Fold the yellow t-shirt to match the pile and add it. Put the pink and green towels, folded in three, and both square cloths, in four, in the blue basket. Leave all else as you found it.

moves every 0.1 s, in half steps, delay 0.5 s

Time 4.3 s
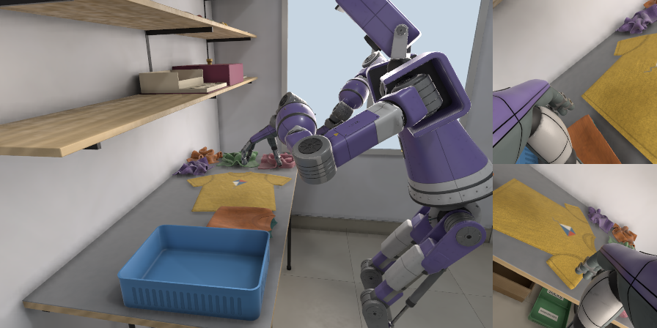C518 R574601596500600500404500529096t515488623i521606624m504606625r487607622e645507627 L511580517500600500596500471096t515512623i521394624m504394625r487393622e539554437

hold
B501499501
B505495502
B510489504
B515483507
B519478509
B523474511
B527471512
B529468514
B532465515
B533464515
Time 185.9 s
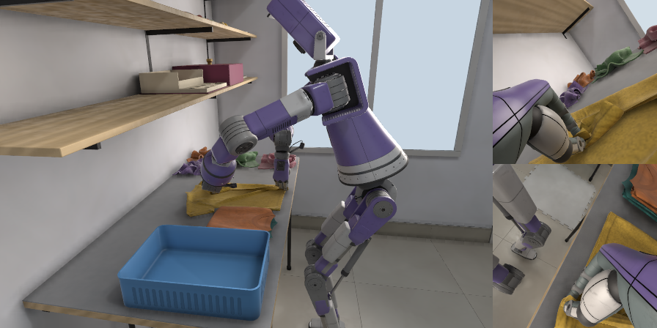C518 R538630575513588545474547416000t516539623i517554624m507545563r490543556e541563647 L459630571490585552516553417000t515461623i516446624m507455563r490457556e491549483

R499496497t500509497i501492497m500500502r500500502 L501498498t501491497i502509496m500500502r500501502
R499496497t499498500i499502500m500500504r500499505 L501498496t500502500i500498500m500502506r500501505
R499496497t498494501i498506501m500498508r500500507 L500496494t500505501i499494501m500503508r500502509
Rt499487501i498513501m499499508r500499506 Lt499512501i498488501m500501508r500502508
R499498497t499487501i498513501r500499505 L501498498t500514501i499486500r500501505
Ri499508500r500498503 Lt500509501i499491500m500499503
R500496500t500499500i500501500m500500502 L501498498t500501500i500499500m500500502r500500501
R500484500493500502500t500498500i500502500 L499486496496498499500t500502500i500498500
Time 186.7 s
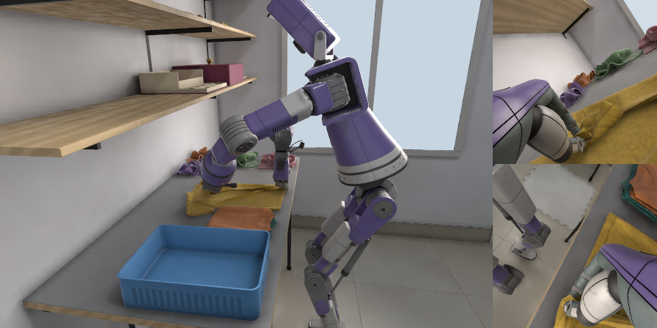C518 R538629574513588545474547415000t516538623i517555624m507544566r490542560e540563647 L460629571490585552517553417000t515461623i517445624m507456566r490458559e491548482

R499472497486500503500 L501472492492496499500i500498500
R499462497481500506500t500497500i500503500 L501460490490496499500t500504500i500497500
R499458497479500505500t500497500i500502500 L502458488490498499500t500503500i500497500
R499460496479500505500 L501460485491498497500t500503500
R498468495481500506500 L500466483491496497500
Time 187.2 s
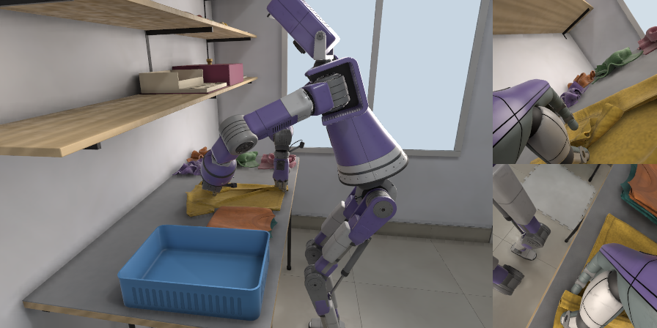C518 R538628574513589545474546415014t515526624i515567625m506543574r490540566e541562647 L460629570490585551517552416014t515474624i515432625m507457574r490460566e491547480

R497476490485504505500 L499470478489492496500
R494482487490508503500 L499474474489488494500
R492486480493510502500 L499476466489486494500
R489488477494510504500 L498476459487484493500t500499500i500499500
R487488472494510504500e484510486 L498478453487484493500t501500500i499500500
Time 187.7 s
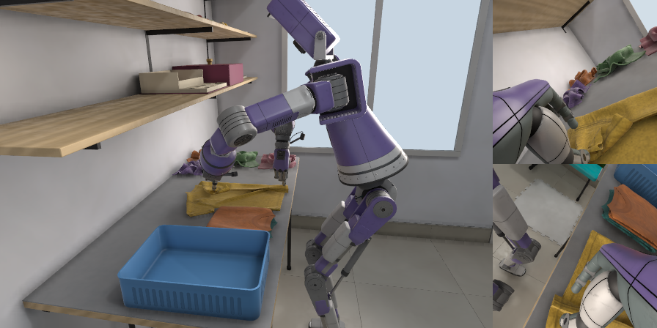C518 R537619572509596528472529408019t515522624i515571625m506543574r490540566e547556656 L460619566490590543520544413020t515478624i515428625m507457574r490460566e491538473

R487488470492512504500e481510483 L497480448489484494500t501500500
R486488467492512504500 L497480444489486494500t500501500
R486488467492510504500 L496480441487486493500t499500500
R485488465494510504500 L496480441487484493500t500495500i501504500m500500499r500500499
R485490465494510504500 L496484439489484494500t500500501i501500500m499500500r500501500
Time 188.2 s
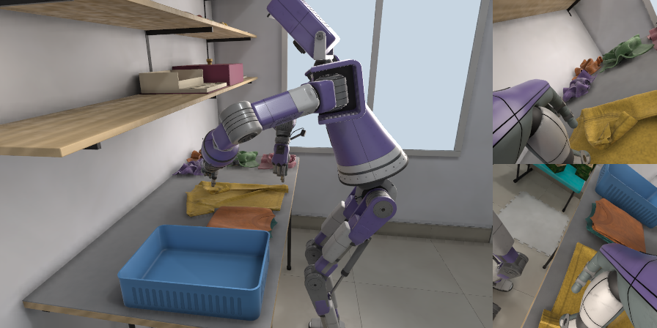C518 R535614567507598519465521409020t515522624i515571625m506543574r490540566e546558654 L459612557490594532533533412021t515478624i515428625m507457574r490460566e497536461

R485492465492510504500 L494484439489486494500t500501500r500500501
R485492465492510504500 L496484439487484493500t500502500i500499500r500500501
R484494467492510504500 L496486446487484493500
R485494469492510504500 L495488447487486493500t500499500i499499500
R487494472494510504500 L496488452487486493500t500499500i499500500
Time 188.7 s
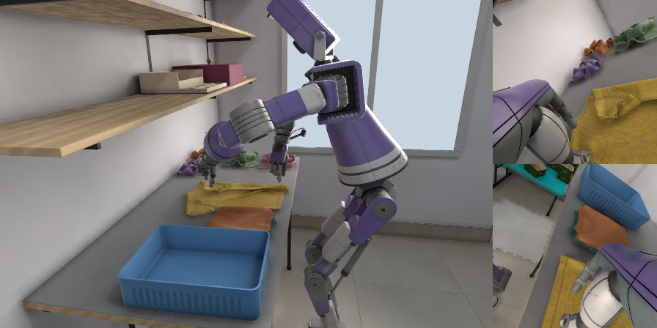C518 R531611558505599513455514412020t515522624i515571625m506543574r490540566e541562648 L459607541492598520547522415018t515476624i515429625m507457574r490460566e504532450

R488494474494510504500 L497488456487484493500t500501500
R491496478492510504500 L496490464489484494500t500501500i500501500
R493496485492510504500 L497492471489486494500
R497496490495506502500 L499496485493492495500
hold
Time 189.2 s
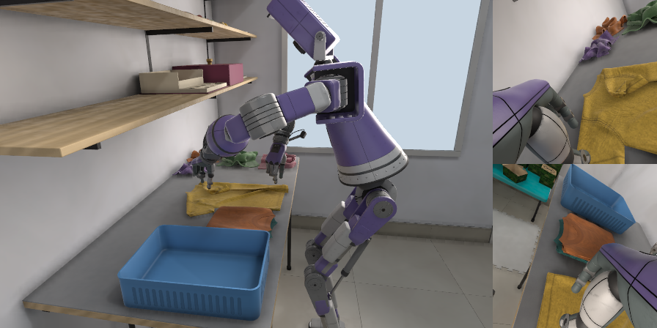C518 R527609549503600505447506416020t515522624i515571625m506543574r490540566e539567642 L458603525495599509560510420020t515478624i515428625m506457574r490460567e510527443

L498500499
hold
L500500506t500499500i500499500
L501504528500496500500i500501500
L505508553500490500500i500499500
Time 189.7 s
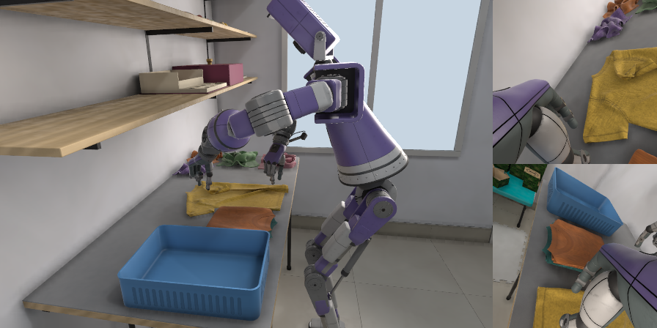C518 R525608544501600500440500420020t515522624i515571625m506543574r490540566e539570639 L457601518500600501569501427021t515478624i515428625m506457574r490460567e512526441

L505510574500490500500t500495499i500505499r500500499
L505510587500490500500t500499500i500501500
L506512596500490500500t500496500i500504500e448522568
L507512598500490500500t500502501i500499501e449522577
L507512605500488500500t500502500e450526586
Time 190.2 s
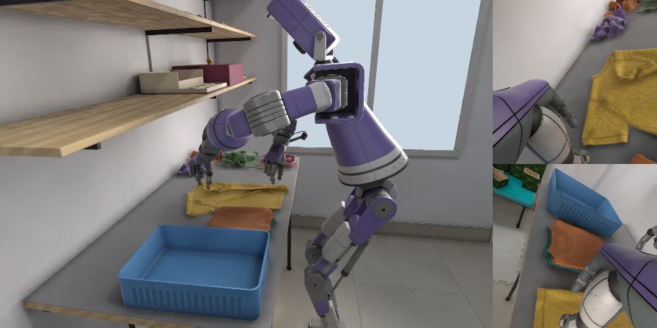C518 R525608544501600500440500420020t515522624i515571625m506543574r490540566e539570639 L458602523500600501571501430020t515477624i515428625m506457574r490460567e508527444

L508514607500488500500t500502500e456530593
L507512606500490500500i499500500e463528597
L507512605500490500500i499501500e471526598
R500502500 L508516596499490502500e478526596
L506516589499490502500
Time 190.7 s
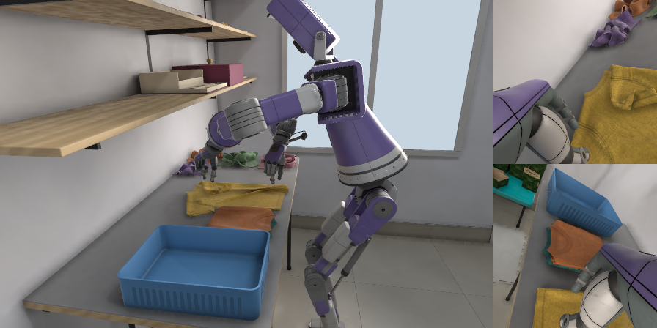C518 R525608544501600500440501420020t515522624i515571625m506543574r490540566e539570639 L459605549500600500577500437018t515476625i516430626m506457574r490460566e495534463

L505518580500490500500
L505518568500490500500t500499500
L506520553500490500500
L504520542500490500500
L502524524e506512532
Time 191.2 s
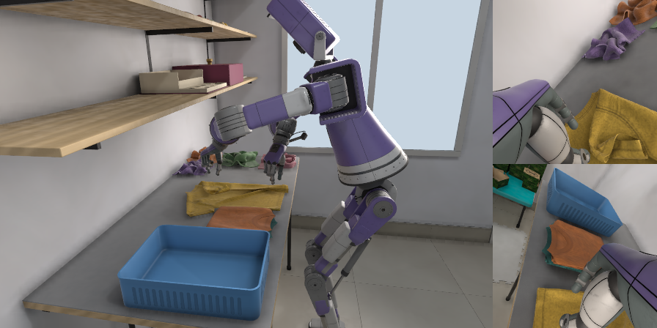C518 R525608544501600500440501420020t515522624i515571625m506543574r490540566e539570639 L461609576500600500583500445018t515476624i515429626m506457574r490460566e488541489

L502532518501498503500e506514524
L502540511
L504544512
L503542510500500500500
L502542507
